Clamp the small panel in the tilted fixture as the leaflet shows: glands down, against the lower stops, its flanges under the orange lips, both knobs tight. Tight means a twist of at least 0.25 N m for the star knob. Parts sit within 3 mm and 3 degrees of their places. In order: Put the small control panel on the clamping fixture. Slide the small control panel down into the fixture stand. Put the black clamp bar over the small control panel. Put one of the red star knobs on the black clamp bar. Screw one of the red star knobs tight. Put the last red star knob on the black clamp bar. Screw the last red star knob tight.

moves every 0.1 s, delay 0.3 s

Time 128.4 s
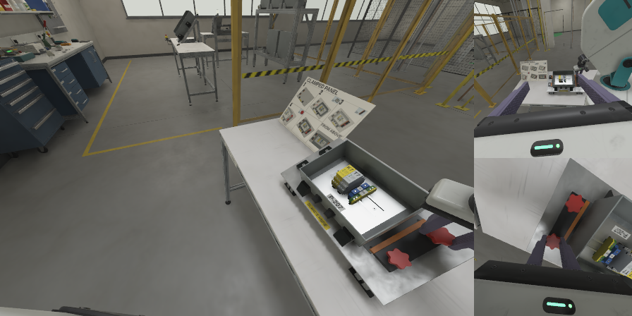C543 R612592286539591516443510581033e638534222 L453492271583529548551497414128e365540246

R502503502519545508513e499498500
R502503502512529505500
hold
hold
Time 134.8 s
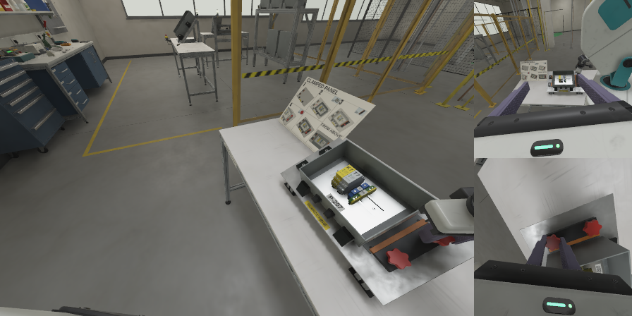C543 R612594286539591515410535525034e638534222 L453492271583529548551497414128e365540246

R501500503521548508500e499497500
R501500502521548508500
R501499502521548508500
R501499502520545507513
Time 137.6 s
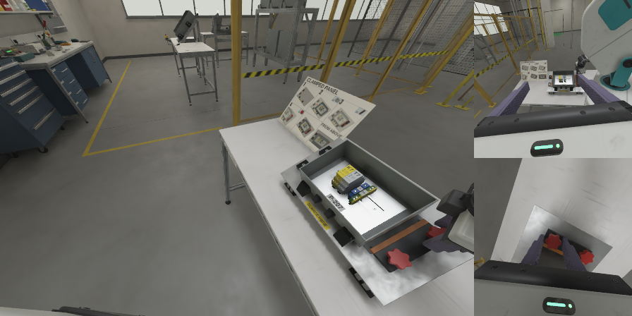C543 R612593287539591516440538430047e638534221 L453492271583529548551497414128e365540245

R500500500479453492500
R500500500479453492500
R500500500479452492500
R500500500479452492500
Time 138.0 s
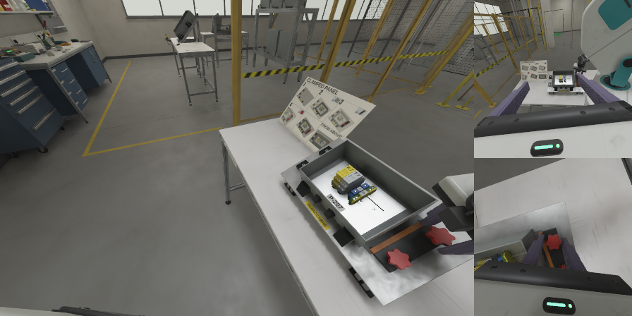C543 R612593287539591516509514401047e638534221 L453492271583529548551497414128e365540245

R500500500479452492500
R500500500479452492500e500497499
R500500500480452492500
R500500500481455493460
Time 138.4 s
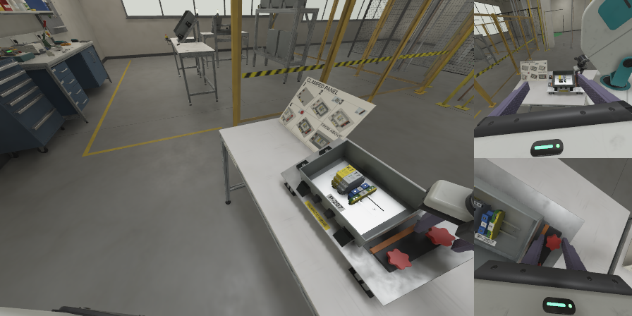C543 R612594287539591516572481433047e638534222 L453492271583529548551497414128e365540245

R500500500488472495460
R501500500495490498460
hold
R500500500500500500464
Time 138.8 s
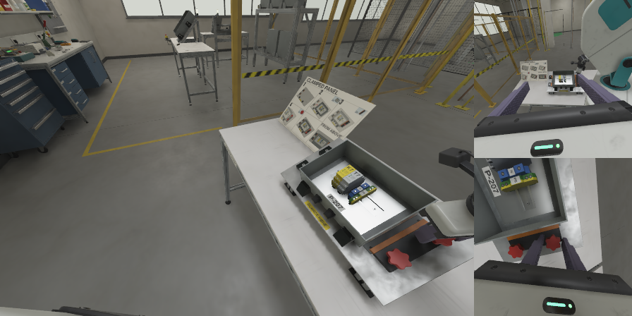C543 R612593287539591516592460504047e638533221 L453492271583529548551497414128e365540245

hold
hold
hold
hold
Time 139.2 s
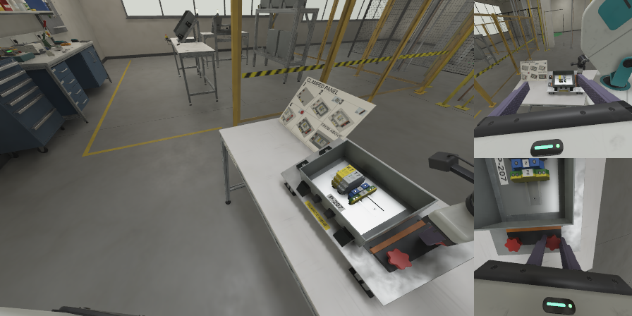C543 R612593287539591516590459514034e638533221 L453492271583529548551497414128e365540245

R500500500509520503500
R500500500518541507500
R500500500521548508500
R500500500521547508500
R499500500521548508500e500498499
R499500500521548508500
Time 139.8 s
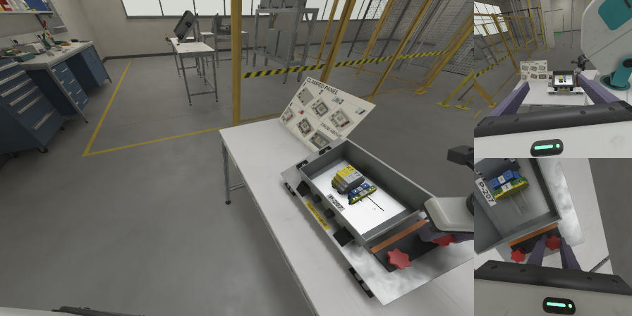C543 R613593287539591516590466471034e638534221 L453492271583529548551497414128e365540245

R499500500521548508500
R499500500520548508500
R499500501521548508500
R499500501521548508500
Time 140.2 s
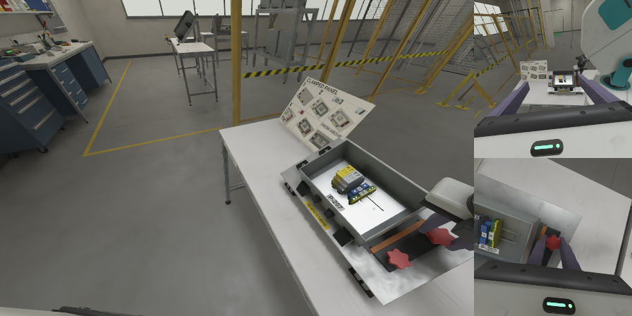C543 R613593287539591516548495412034e638533221 L453492271583529548551497414128e365540245

R499500501521548508500
R499500502521548508500
R499500502521548508500e499498502
R499500502521548508500
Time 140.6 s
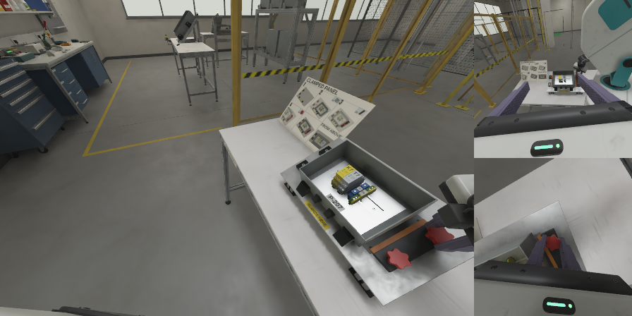C543 R613594286539591516476527407034e638534221 L453492271583529548551497414128e365540246

R499500502521548508500
R499500503521548508500
R499500503521548508500
R500500503521548508500
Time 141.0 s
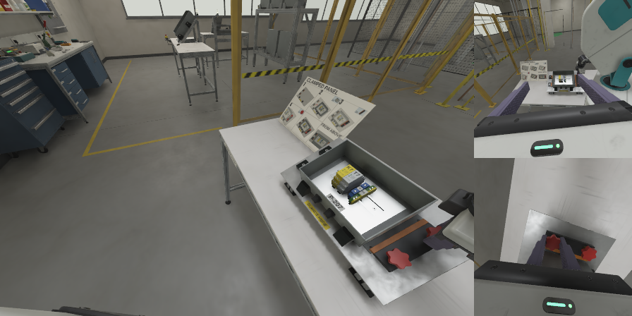C543 R613593286539591516420542458034e638534221 L453492271583529548551497414128e365540245

R500499503521548508500e500497500
R500499503521548508500
R500499503521548508500
R501499503521549508500
